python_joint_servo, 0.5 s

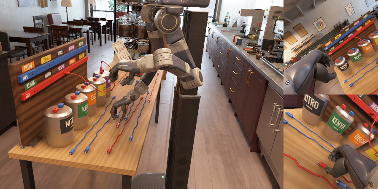R joints -25 -16 -30 78 -56 -57 99, 279 -29 55, 9 6 -99, 96 -27 7, 27, tips 15 26 124, 21 67 125, 4 68 126, -12 68 121, -28 70 109. L joints -4 -27 65 129 90 -91 -58, 284 269 395, 37 -30 -88, -78 41 -47, 26, tips 15 -26 125, 21 -67 125, 4 -68 125, -12 -68 121, -28 -70 109. Torso joints 826. Base. Camera 327 1263 734, -13 -92 -37, -99 12 4
right.servo_j([-0.429, -0.277, -0.527, 1.365, -0.970, -0.989, 1.729])
right.gripper.move(0.027)
right.move_thumb(0.015, 0.026, 0.124)
right.move_index(0.021, 0.067, 0.125)
right.move_middle(0.004, 0.068, 0.126)
right.move_ring(-0.012, 0.068, 0.121)
right.move_little(-0.028, 0.070, 0.109)
left.servo_j([-0.077, -0.472, 1.139, 2.245, 1.575, -1.581, -1.020])
left.gripper.move(0.026)
left.move_thumb(0.015, -0.026, 0.125)
left.move_index(0.021, -0.067, 0.125)
left.move_middle(0.004, -0.068, 0.125)
left.move_ring(-0.012, -0.068, 0.121)
left.move_little(-0.028, -0.070, 0.109)
torso.move(0.826)
base.move(0.000, 0.000, 0.000)

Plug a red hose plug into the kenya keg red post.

right.servo_j([-0.427, -0.229, -0.551, 1.236, -0.994, -0.958, 1.832])
right.gripper.move(0.018)
right.move_thumb(0.015, 0.031, 0.123)
right.move_index(0.021, 0.065, 0.125)
right.move_middle(0.004, 0.065, 0.125)
right.move_ring(-0.012, 0.066, 0.121)
right.move_little(-0.028, 0.067, 0.109)
left.gripper.move(0.027)
left.move_thumb(0.015, -0.025, 0.125)
left.move_index(0.021, -0.068, 0.125)
left.move_ring(-0.013, -0.069, 0.121)
left.move_little(-0.027, -0.070, 0.109)
